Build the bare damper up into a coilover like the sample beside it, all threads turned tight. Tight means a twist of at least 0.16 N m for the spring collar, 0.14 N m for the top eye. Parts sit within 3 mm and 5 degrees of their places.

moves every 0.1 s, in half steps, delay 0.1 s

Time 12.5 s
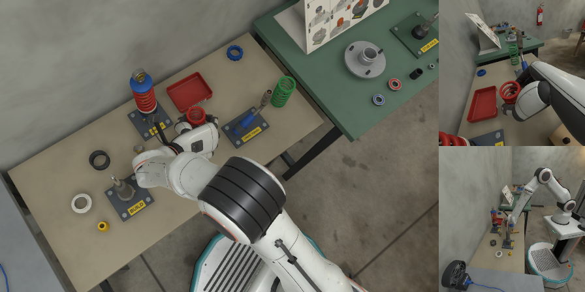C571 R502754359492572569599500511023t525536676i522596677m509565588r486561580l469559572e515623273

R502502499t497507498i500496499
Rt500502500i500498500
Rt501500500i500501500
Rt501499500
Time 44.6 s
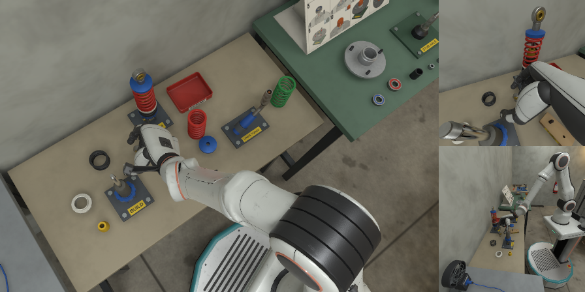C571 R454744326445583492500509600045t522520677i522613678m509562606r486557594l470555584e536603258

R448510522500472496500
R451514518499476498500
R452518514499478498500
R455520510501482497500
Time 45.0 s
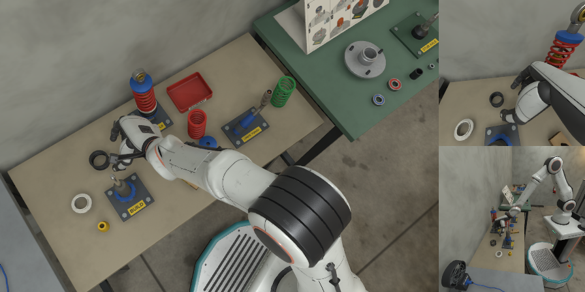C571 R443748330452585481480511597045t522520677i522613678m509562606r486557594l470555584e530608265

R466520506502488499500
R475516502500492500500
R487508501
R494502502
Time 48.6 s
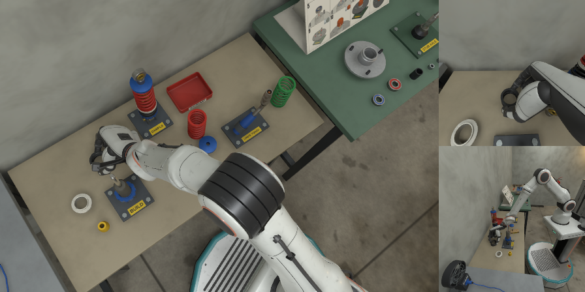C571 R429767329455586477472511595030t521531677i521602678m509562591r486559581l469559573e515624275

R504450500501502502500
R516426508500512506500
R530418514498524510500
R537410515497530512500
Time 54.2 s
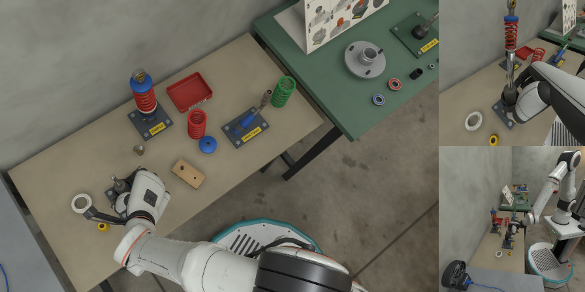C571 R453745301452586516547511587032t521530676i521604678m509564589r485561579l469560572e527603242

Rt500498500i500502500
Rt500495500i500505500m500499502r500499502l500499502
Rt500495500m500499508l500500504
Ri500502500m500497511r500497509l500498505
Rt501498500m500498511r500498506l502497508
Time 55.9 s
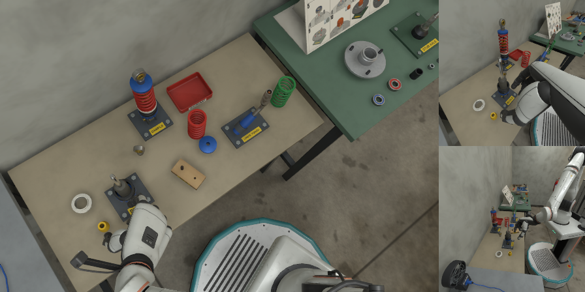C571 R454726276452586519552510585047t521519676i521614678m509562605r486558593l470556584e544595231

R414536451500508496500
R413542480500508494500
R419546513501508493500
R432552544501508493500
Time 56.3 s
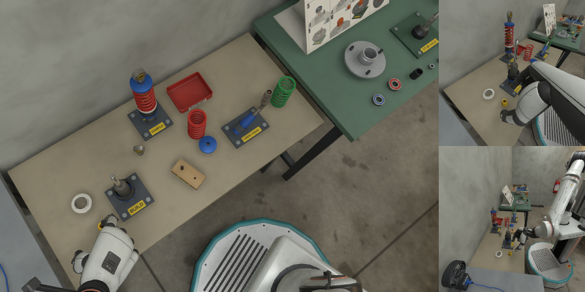C571 R435734269458587524558505581047t521519676i521614678m509562605r486558593l470556584e523604227

R448556563501508493500
R463558572500506496500
R477554568500504496500
R488544553
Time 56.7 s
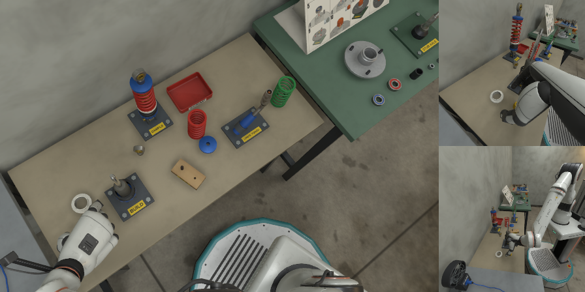C571 R425747282465590527563501578047t521519676i521614678m509562605r486558593l470556584e505617231

R494528531502502499500
R499514513
R500506506
R502500504
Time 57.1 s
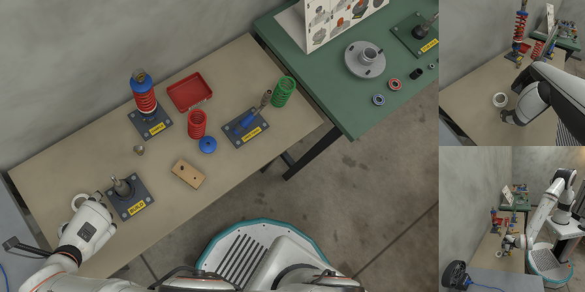C571 R423753288467590528564500577047t521519676i521614678m509562605r486558593l470556584e499623235

hold
hold
hold
R500512511
R498528520
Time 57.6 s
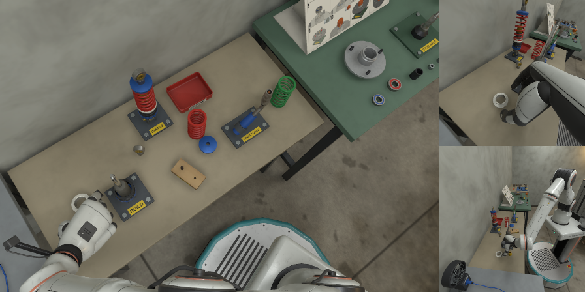C571 R423753288467590528564500577047t521519676i521614678m509562605r486558593l470556584e499624235

R491544525
R487546525
R489544520
R490534513
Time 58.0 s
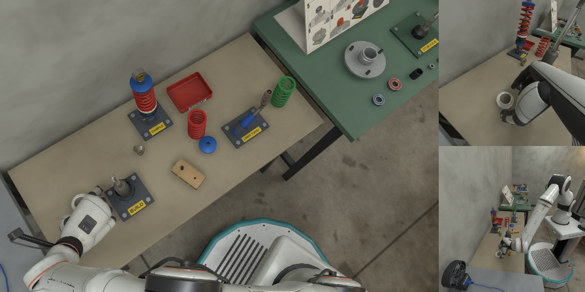C571 R420763294467590528564499577047t521519676i521614678m509562605r486558593l470556584e494630238

R492526508
R494518507
R498508505
hold
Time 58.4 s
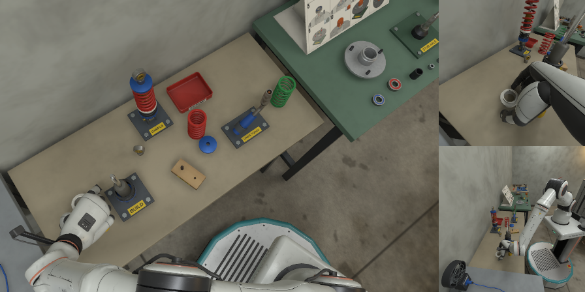C571 R418768295467590528564500577047t521519676i521614678m509562605r486558593l470556584e491636240

Rt500500501
hold
Rt500504501i500497501
Rt500509500i500491500
Rt500512500i500488500
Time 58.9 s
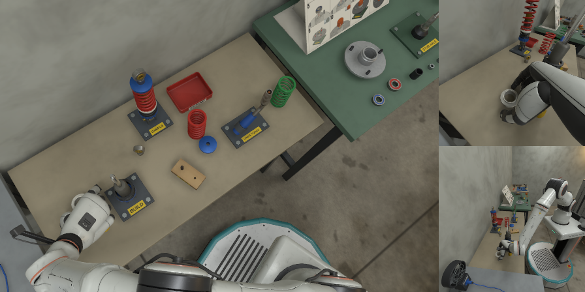C571 R418768295466590528564500577046t521520677i521613678m509562605r486558593l470556584e491636240

Rt500507499i501493499m500500499r500500499
R504504500t500515498i501487498m500499495r500500496l501500496
Rt500520496i502482497
Rm500500495r500500496l501501496
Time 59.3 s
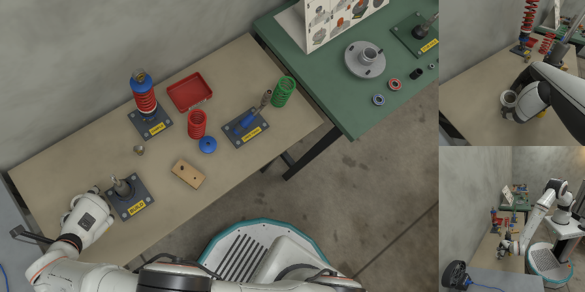C571 R418768295466590528564500577033t523528677i522604677m509562602r486557591l470556582e491636240

Rt500519496i502483497m500500495r500500496l501501496
Ri502483497r500501496
Rm500500496r500501496l500501497
Rm500500496r500501496l500501497
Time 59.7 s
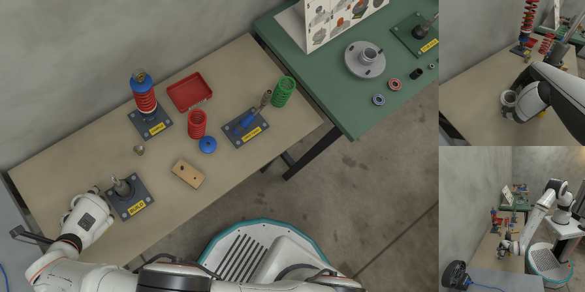C571 R418768295466590528564500577032t523529676i522603678m509562597r486558586l470557578e491636240

R504500500
R504480500m500500496r500501496l500501497
R505456496500498500500
R504430483500492500500t501518497m500501497r500502497l500501498
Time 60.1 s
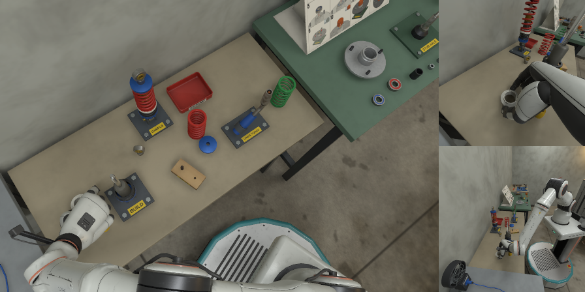C571 R418766295466590528564500577031t522530676i522604678m509562592r486559582l469558574e491635240

R504416472500488500500
R506402469500484500500i502482496m500502498r499502499
R512398471500484500500
R517396478500484500500
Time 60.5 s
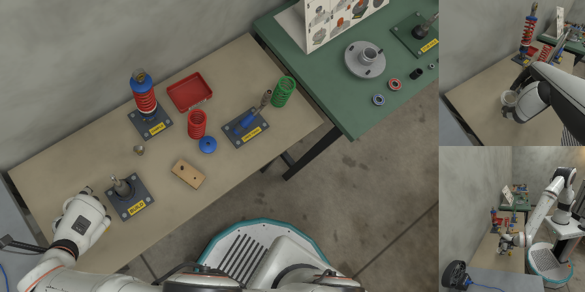C571 R419747289463590525556500583032t522529676i522603678m509563589r486560580l469559573e501622236

R521394483499486498500
R527392487499486498500
R532396493500486500500
R538398503500488500500
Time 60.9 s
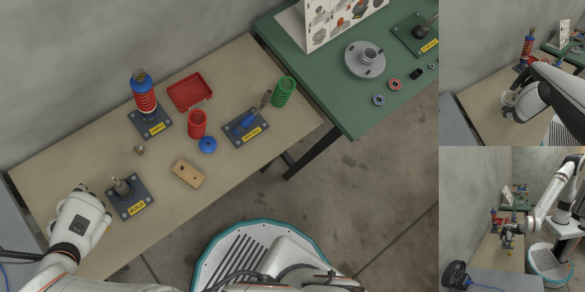C571 R423724285461590520546500589033t522529676i522603678m509564589r485561580l469559573e517607234

R545400509499490498500
R553406519499490498500
R562412528500492500500
R571428540500494500500
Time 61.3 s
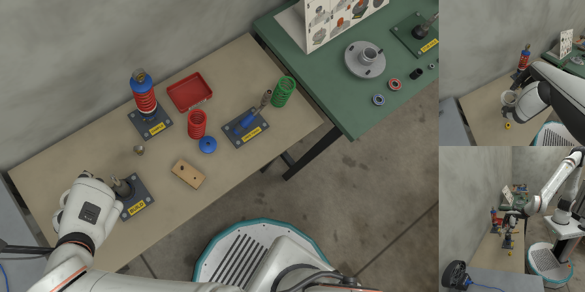C571 R433703288460590517538500593033t522529676i522603678m509564589r485561580l469559573e538597233

R577444548500496500500
R574474551500498500500
R563502547
R540530533
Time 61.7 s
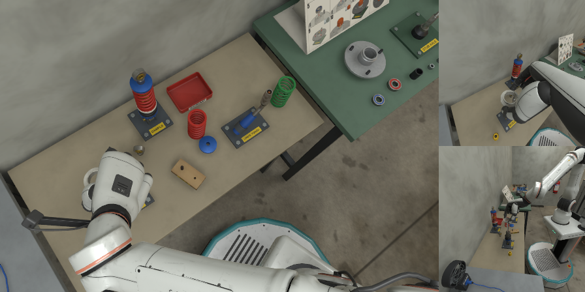C571 R449694298458590515535501594033t522529676i522603678m509564589r485561580l469559573e557593232

R517550515
R504568505
R502578499
R500578500
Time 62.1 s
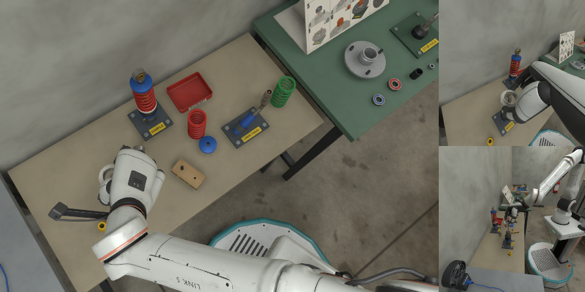C571 R452706301459590515535500594033t522529676i522603678m509564589r485561580l469559573e555593233

R502578499
R502562499
R502544499
R502522499
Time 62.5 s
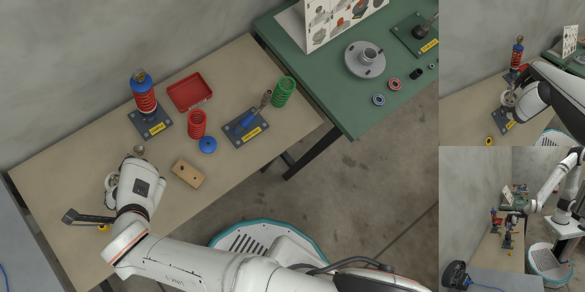C571 R452721301459590515535500594033t522529676i522603678m509564589r485561580l469559573e545595236

R503506501
R503500501t502519497r500501499
hold
hold
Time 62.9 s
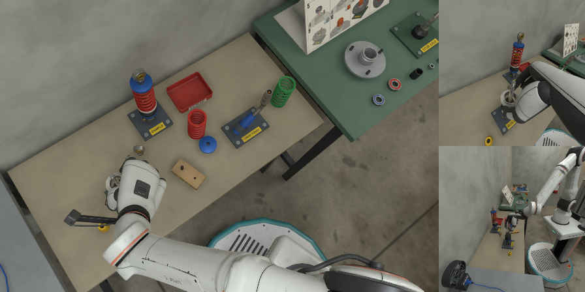C571 R452723301459590515535500594033t522529677i522603678m509564589r486561580l469559573e543596237

hold
R502510499
R503522501498500501500
R503538501
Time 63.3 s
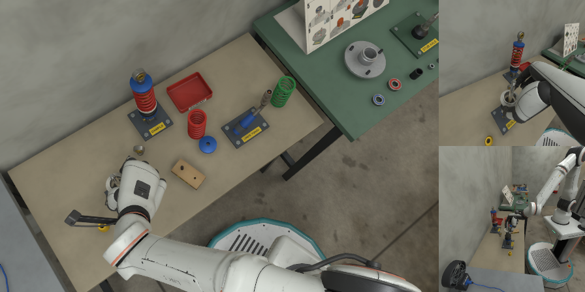C571 R452725301459590515535500594033t523529677i522603678m509564589r486561579l469559573e542596237

R503548501
R502550499
R502544499
R502532499
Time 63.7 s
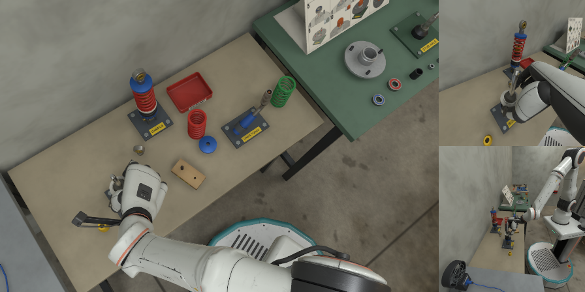C571 R452735301459590515535501594033t523529677i522603678m509564589r486561579l469559573e535599239

R502522499
R502510499
R502504499
hold
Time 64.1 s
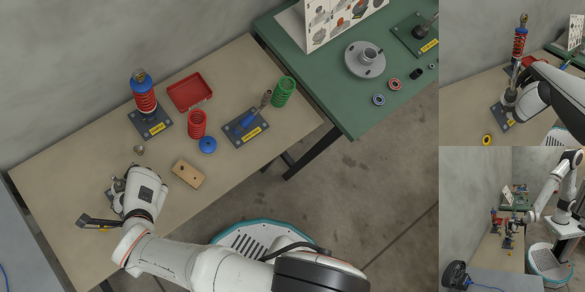C571 R452740301459590515535501594033t523529677i522603678m509564589r486561579l469559573e530601241

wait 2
Rt501509499i501491499
Rt499500500i500499500
Rt500499500i500501500
Rt500499500i500501500
Rt500498500i500502500
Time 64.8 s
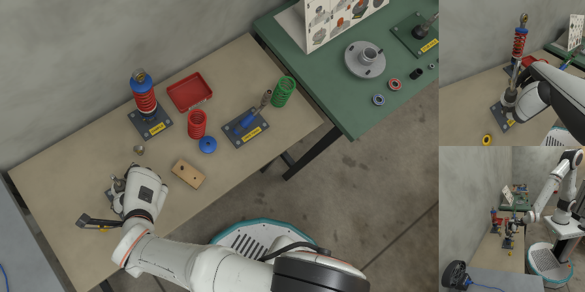C571 R452740301459590515535501594035t522528677i522605678m509564589r486561579l469559573e530601241

Rt500497500i500502500
Rt500495500i500505500m500498506r500498505l501498503
Ri500504500m500497510l501496505
Rt499498500i500502500m500497511r500497510l501497508
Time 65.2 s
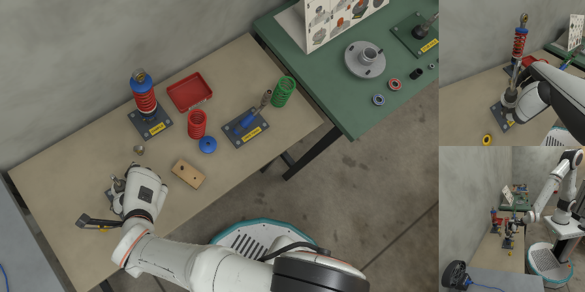C571 R452740301459590515535501594040t522524677i521609678m509562592r486560582l469558574e530601241

Rm500500509r500499506l500499505
R506488500t499496500i500504500m500501506r500500505l501500503
R516472496m500501504r500500503l501500502
R527460487501504502500r500500503l501500502
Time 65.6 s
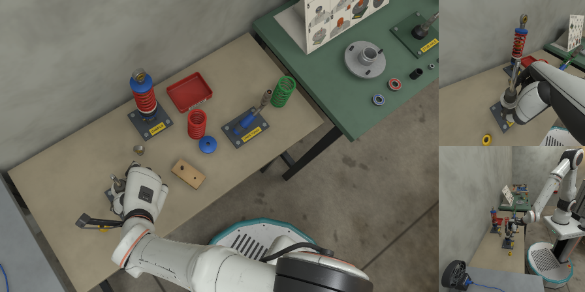C571 R453738301459590515535501594044t521521677i521612678m509562603r486558590l469556581e531600240

R534456473503508501500m500500502r500500503l500500503
R537470448508514503500t500508500i500494500r500499503l500500503
R533492423514518507500t500514500i500488500r500499502
R518516410522516510500i500488500
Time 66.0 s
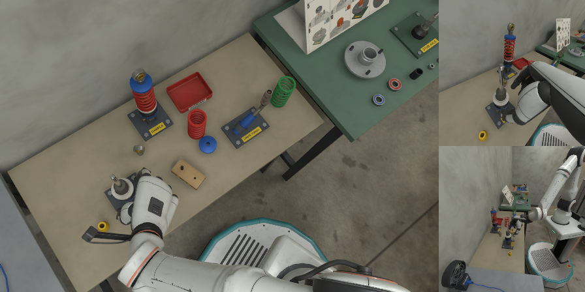C571 R460731293458588522543498590042t521523677i521611678m509562606r486558594l469555584e540596235

R497538410524506511500t500502499i500498500
R477556419524494511500t501507498i501493499m500500497r500500498l501500498
R462568436523484512500t500502500i500497500m499500500r500499500l501500500
R455572454518480512500t500505499i500494499m500500499r500500499l501500499
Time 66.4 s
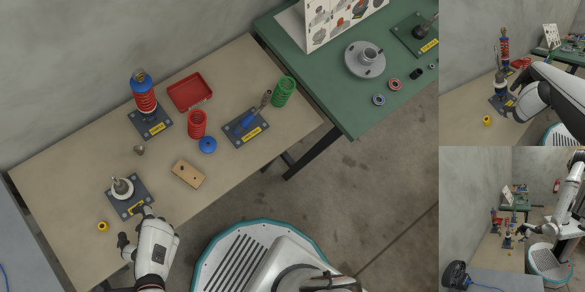C571 R458739276451578538545485588027t522533676i522601677m509562604r486557593l470555584e526602226

R452570473514482512500t500498501i499501501m500500502r500500501l500500501
R460558488508486508500t500502500i500497500m500501500r500501500
R471540499504490505500t501509499i501491499m500500497r500501497l500501497
R484522503t500499500i500499500m500500501r500500501l501500500
